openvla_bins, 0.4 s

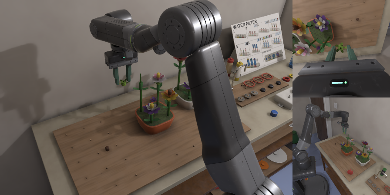R -90 -68 955, 0 80 61, -89 28 -37, 36. Base. Camera 794, 0 -80 -60

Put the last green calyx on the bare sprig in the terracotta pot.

172 88 134 128 125 127 81 128 128 128
